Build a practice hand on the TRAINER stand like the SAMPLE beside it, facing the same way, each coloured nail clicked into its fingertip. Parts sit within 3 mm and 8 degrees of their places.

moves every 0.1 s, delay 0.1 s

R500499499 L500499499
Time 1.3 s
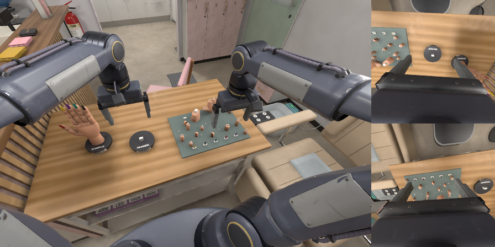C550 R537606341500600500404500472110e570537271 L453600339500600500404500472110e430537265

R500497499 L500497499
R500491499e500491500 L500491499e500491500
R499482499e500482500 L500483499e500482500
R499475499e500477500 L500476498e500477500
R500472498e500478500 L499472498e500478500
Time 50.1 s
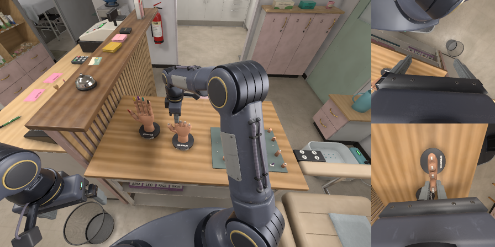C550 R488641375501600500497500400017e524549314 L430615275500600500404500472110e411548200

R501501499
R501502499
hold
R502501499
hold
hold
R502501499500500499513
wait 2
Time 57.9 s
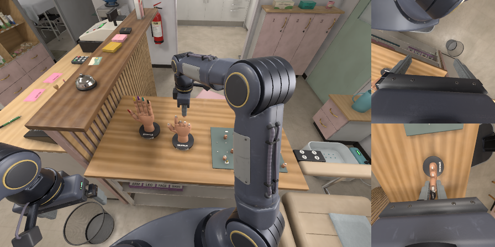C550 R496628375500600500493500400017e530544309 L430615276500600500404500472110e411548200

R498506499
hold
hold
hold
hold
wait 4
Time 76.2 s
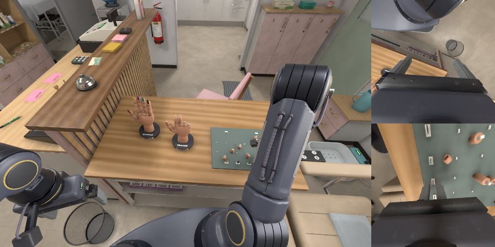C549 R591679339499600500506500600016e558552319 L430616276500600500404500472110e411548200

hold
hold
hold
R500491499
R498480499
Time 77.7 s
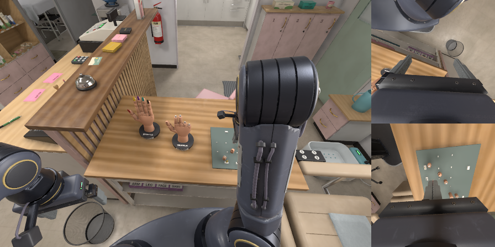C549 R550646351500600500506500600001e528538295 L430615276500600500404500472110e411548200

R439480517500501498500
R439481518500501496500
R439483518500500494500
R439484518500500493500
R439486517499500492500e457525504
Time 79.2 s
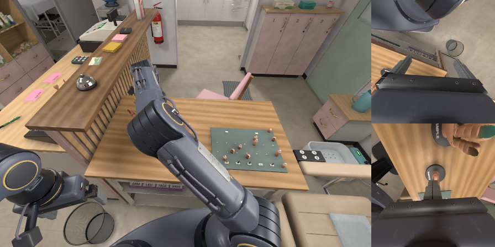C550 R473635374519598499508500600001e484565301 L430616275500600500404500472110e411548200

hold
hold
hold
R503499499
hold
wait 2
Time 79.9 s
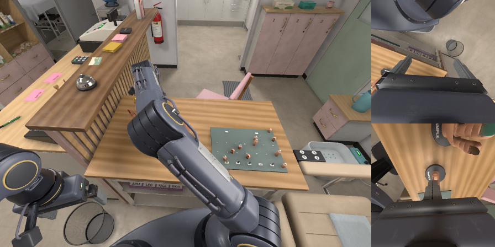C550 R473635374519598499508500600001e485564301 L430616275500600500404500472110e411548200

hold
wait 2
R502504499500500494500
R502507499499500489500
R502509500499499487500
R503508500499499489500
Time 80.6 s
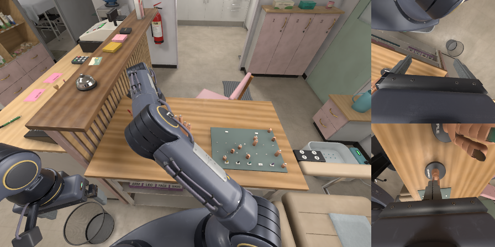C550 R473637374529596498507500600001e482568302 L430616276500600500404500472110e411548200

R504508499500500493500
R504507499
R504505500
R504505501
R504506501
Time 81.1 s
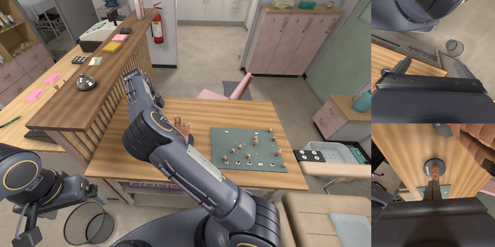C550 R475641374538593498507499600001e479573303 L430616275500600500404500472110e411548200

R504507500
R504507499
R505508498
R505507498
hold
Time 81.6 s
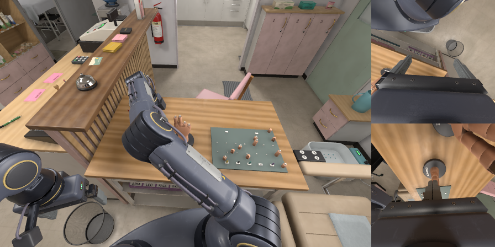C549 R476644375537593498507499600001e479574303 L430616276500600500404500472110e411548201

hold
hold
R504501500499500500500
R503498501
R501496501
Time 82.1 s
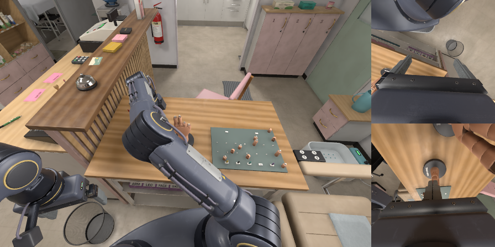C549 R476644375537593498506500600001e479574303 L431616276500600500404500472110e411548201

R499495500
R499496499
hold
hold
R501499499
hold
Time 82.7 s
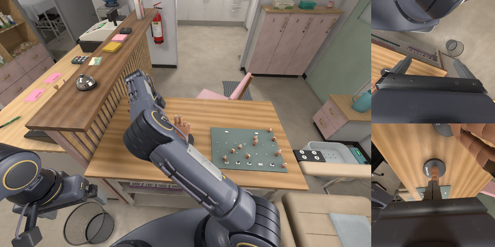C550 R475642375537593497506500600001e479574304 L430616275500600500404500472110e411548200

R502502499
R504505499500499500515
hold
R502501499
hold
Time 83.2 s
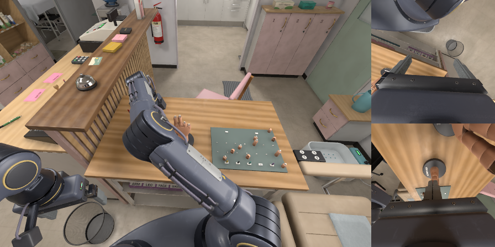C550 R476644375537593498505500600001e479574303 L430616275500600500404500472110e411548200

hold
hold
hold
hold
R499492500500498500500
R499482500500494500500
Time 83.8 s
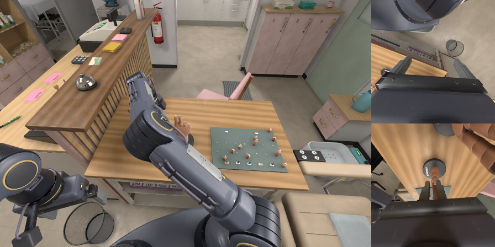C550 R476644375537593498505500600016e479574303 L430616275500600500404500472110e411548200

R507470500500487501500
R520463500500480502500e512471481
R539466500500471503500e522459475
R555473500499464503513
R562485498498461504500
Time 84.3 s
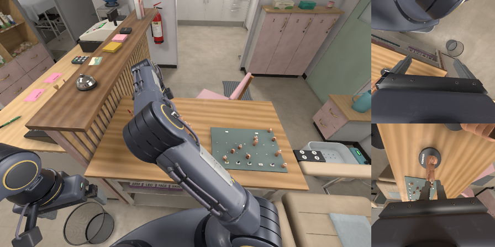C549 R487628375533594511469500595016e485561296 L431616275500600500404500472110e411548200

R563493498497458505500
R561499497496456504500
R558502496495456503500
R556504496494457503500
R557506495494457502500
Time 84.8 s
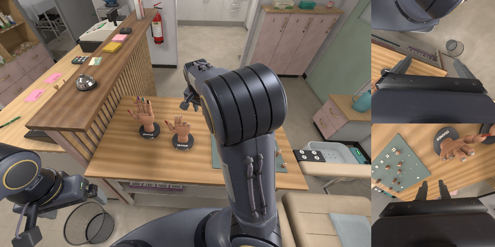C549 R518626374511597522411500545029e517539290 L430616276500600500404500472110e411548201

R556509495494457501500
R556511494493456500500
R555513494493457499500
R556515494494456498500
R559519494494456497500
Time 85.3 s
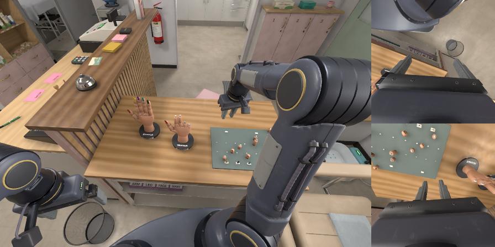C549 R548632372496599512405500468029e547537295 L430616276500600500404500472110e411548200

R560523494495456496500e515512522
R560528495496457496500
R558533495497460496500
R552539496499464496500
R546544496500468497500
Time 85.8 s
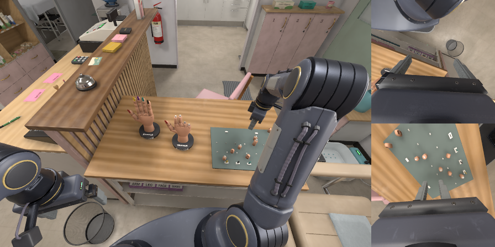C550 R579647369498600501454499411029e557544307 L430615276500600500404500472110e411548200

R533544497500479498500
R520540497500490499500
R508529498
R502517499
R500507499
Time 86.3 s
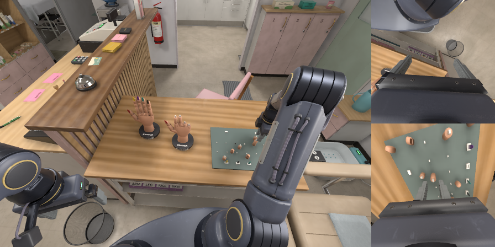C550 R591667369500600500479500402029e565554318 L430615276500600500404500472110e410548200

R500502499
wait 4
R499499499500499500500
R498499499
hold
hold
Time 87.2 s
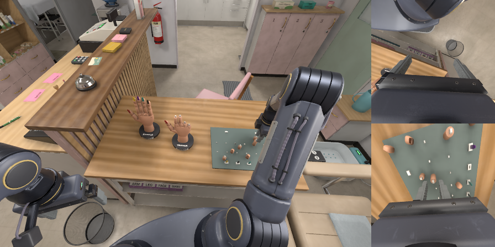C550 R591669369500600500480500402029e565555319 L430615276500600500404500472110e411548200

hold
R500504499500499500500
R500510499500497500500
R500517499500497500500
R499520499500498500500
R499517499501499500500
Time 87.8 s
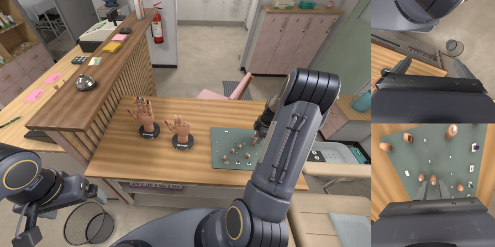C550 R591673369500600500483500401029e566557321 L430615276500600500404500472110e411548200

R500511499
R500504499
hold
hold
R500499499500500500471
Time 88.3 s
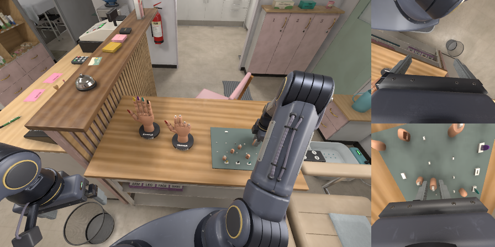C550 R591678369500600500484500401029e567560324 L430615276500600500404500472110e411548200

hold
hold
hold
hold
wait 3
R499491499
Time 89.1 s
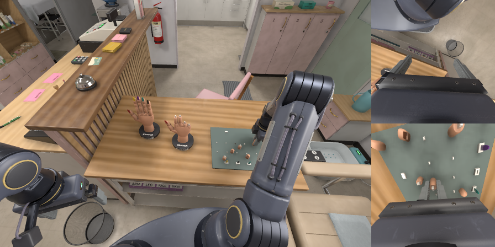C550 R591678369500600500484500401017e567560324 L430615276500600500404500472110e411548200

R497482499e492490493
R487469500
R474459501
R461455501
R452459501
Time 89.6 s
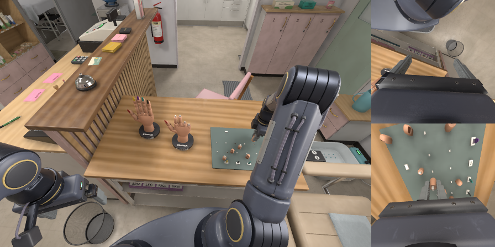C550 R585666369500600501484501401017e562553318 L430615276500600500404500472110e410548200

R446463502
R443465503
R442468503
R440470503
R441473503e479493492
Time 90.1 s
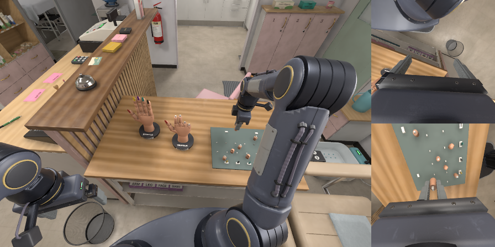C550 R557647371500600501484501401017e552543307 L430615276500600500404500472110e411548200

R438474504
R438476503
R439478503
R438481504
R440485504
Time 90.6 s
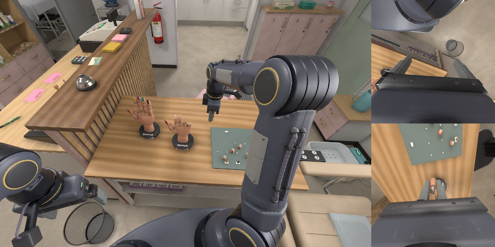C550 R524633373500600500484500401017e540541304 L430615276500600500404500472110e411548200

R446490503
R457496501
R474503500
R488508500e489504503
R497506500
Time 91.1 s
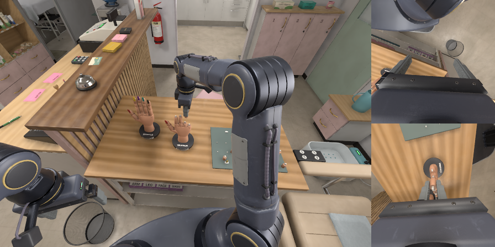C550 R499630375500600500484500401017e529543307 L430615276500600500404500472110e411548200

hold
hold
hold
hold
R502500499
hold
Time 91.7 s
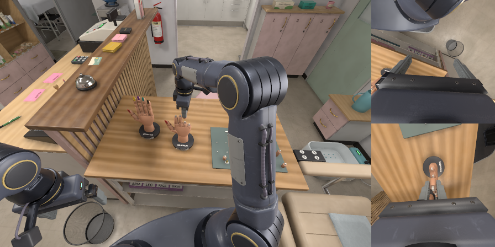C550 R498631375500600500484500401017e527544308 L430615275500600500404500472110e411548200

hold
hold
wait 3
R501505500
R501511500
R501516499
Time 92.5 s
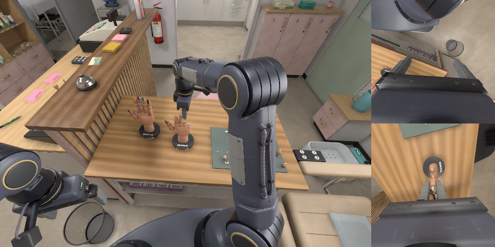C549 R498633375500600500484500401017e527544308 L430615276500600500404500472110e411548200

R501517499
R501515499
R501511499
R501506499
hold
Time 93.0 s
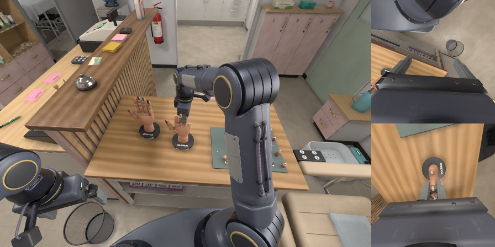C550 R498641375500600500484500401017e526546310 L430615276500600500404500472110e411548200

hold
R501501499500499500513
hold
hold
hold
hold
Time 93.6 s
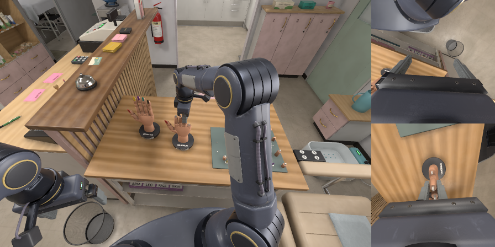C549 R498641375500600500485500401026e526546311 L430615276500600500404500472110e411548200

hold
hold
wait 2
R501491500
R502482499
R510470497
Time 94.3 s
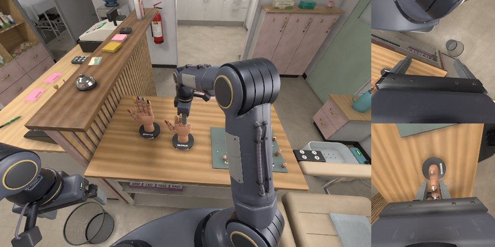C550 R498639375500600500485500401030e526546310 L430615275500600500404500472110e411548200

R522465495
R540471492
R555484489500499500500
R565496488e533490482
R566505487500498500500e530493484
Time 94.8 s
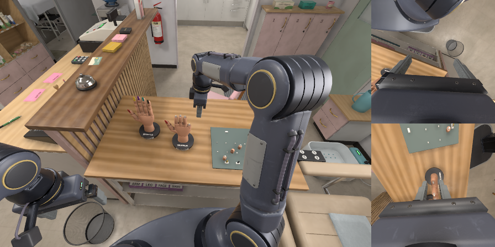C550 R517626371499600501485501401030e538540302 L430615275500600500404500472110e411548200

R564511487
R564515487
R563518487500499499500
R562520487500498499500
R561521488
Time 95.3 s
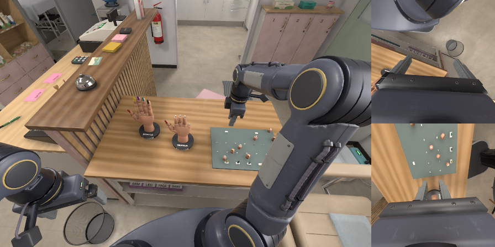C549 R551634365500600501488501401030e553538296 L430615276500600500404500472110e411548200

R562523488500499500500
R561524488500499500500
R559525488500498500500
R558527488
R558528489500499499500
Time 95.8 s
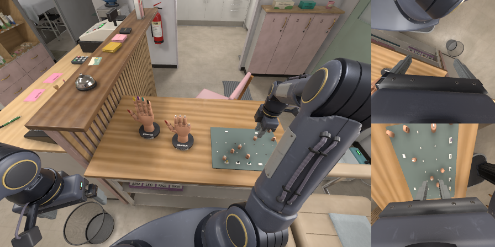C549 R584647359499600500491500400030e561541299 L430615276500600500404500472110e411548200

R557530489500499499500e515518524
R553531489
R544529491
R534525493
R521520495
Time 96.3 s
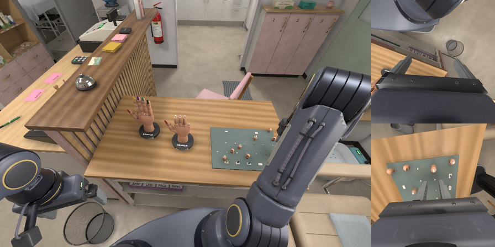C550 R611663354499600500491500400030e570551311 L430615276500600500404500472110e410548200

R509514497
R502507499
hold
hold
hold
hold
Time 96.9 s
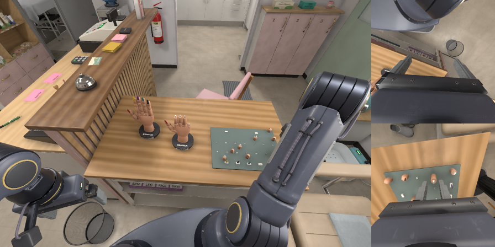C550 R615669353500600500492500400030e574555314 L430615276500600500404500472110e410548200

hold
R498499499
hold
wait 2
R500504499500499500500
R500510499500498500500
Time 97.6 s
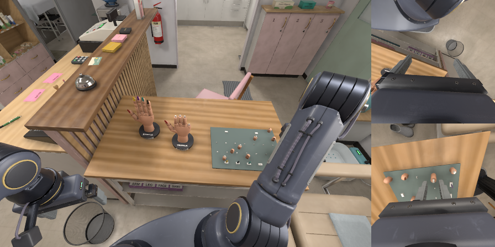C550 R615669353500600500492500400030e574555314 L430615276500600500404500472110e410548200

R499517499
R499520499
R500517499
R500511499
R500504499
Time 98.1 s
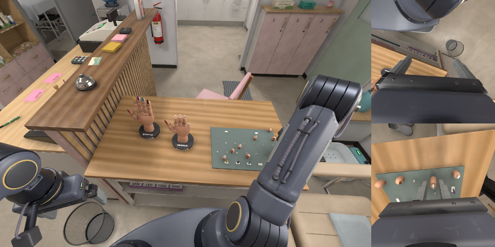C550 R615677353500600500493500400030e576560318 L430615276500600500404500472110e410548200

hold
hold
R500499499500500500471
hold
hold
hold
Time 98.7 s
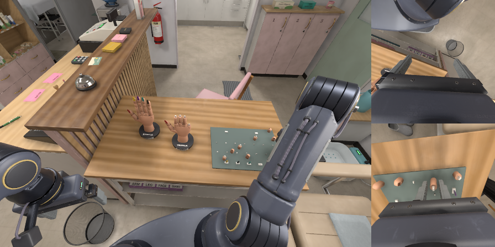C550 R615678353500600500493500400022e577561318 L430615276500600500404500472110e410548200

hold
hold
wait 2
R499491500
R497481500
R488472501
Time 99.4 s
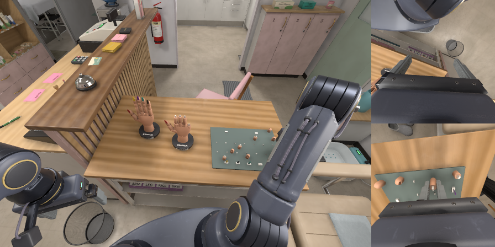C550 R615676353500600500493500400017e576560318 L430615276500600500404500472110e410548200

R475467504500499500500e479477487
R458466507
R445467510
R439469511
R440473511
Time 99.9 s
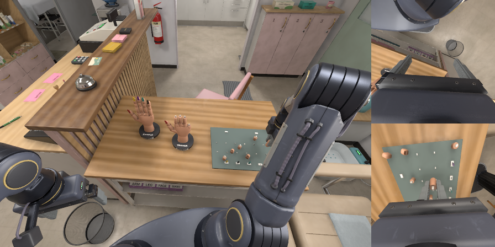C550 R595659357500600500494500400017e566548310 L430616276500600500404500472110e411548200

R439475511500499500500
R437476511
R436476511
R436477511e479494493
R435478512500499501500e477496497
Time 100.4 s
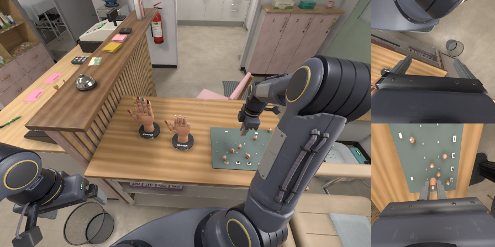C549 R561646363500600500495500400017e555541301 L430616276500600500404500472110e411548200

R436480512e477498501
R435481512
R436482511
R435484511
R436486512
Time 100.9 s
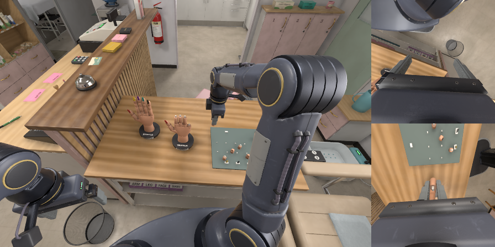C550 R530637369500600500496500400017e542539302 L430615276500600500404500472110e411548200

R443491511
R456497508
R471503504
R487507501e488504504
R497506500
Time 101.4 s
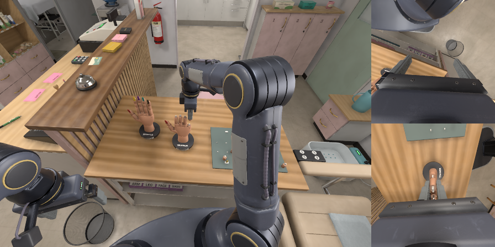C550 R503634374500600500496500400017e529543307 L430615276500600500404500472110e411548200

hold
hold
hold
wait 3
R502499499
hold
